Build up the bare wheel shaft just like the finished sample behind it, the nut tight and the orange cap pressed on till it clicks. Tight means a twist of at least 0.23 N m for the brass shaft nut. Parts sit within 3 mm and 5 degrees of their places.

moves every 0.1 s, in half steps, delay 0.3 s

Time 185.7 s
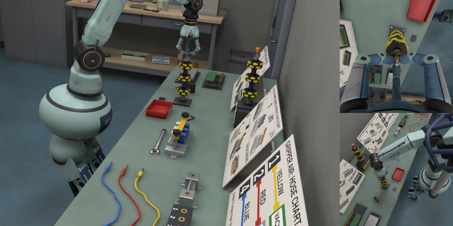C525 R527627693500600500419500558012t500487632i513507632m488507632e454538656

R500502502500606500500
R500502502500606500500
R502502502500606500500
R502502502500608500500
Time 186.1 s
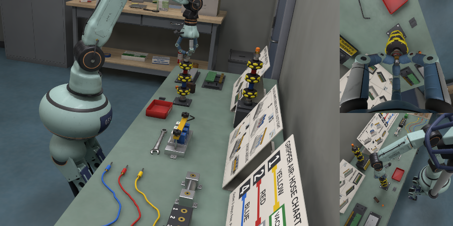C525 R527627693500600500486500599012t500487632i513507632m488506632e453538656

R502502502500608500500
R502502502500608500500
R502502502500606500500
R502502502500606500500
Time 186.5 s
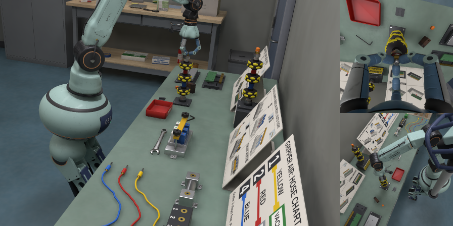C525 R527626693501600500562500578011t500486633i513507632m488506632e453538656

R502502502500606500500
R502502502500606500500
R502502502500608500500
R504502503500606500500
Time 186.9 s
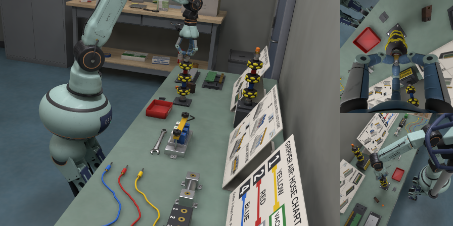C525 R527627693500600500600500508011t500486633i513507632m488506632e453538656

R504502503500606500500
R504502501500608500500
R502502500500608500500t500505498i495496497m507497496
R502502500500604500500t500505497i494496496m508497495
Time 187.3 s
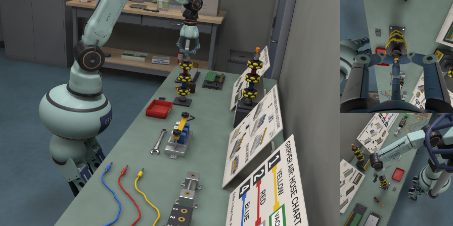C525 R527627693500600500575500433011t500486633i512507632m488506632e454538656

R504504501498608500500t500506496m509496494
R504504501498600500500i492495495m509495493
R502504500500562500500t500507495i490496494m510492492
R502504500500522500500
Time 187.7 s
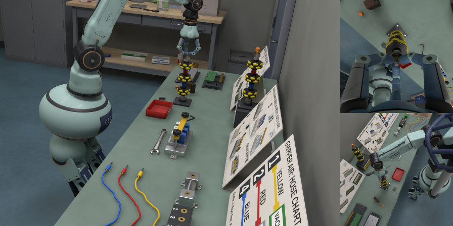C525 R527626693500600500503500400012t500486633i513507633m488507633e454538656

Rt500508495i487497492m510488490
Rt500509495i486498492m511487490
R502504500500500500500t500507496i489497494m509491492
Rt500502499i496499498m503496498
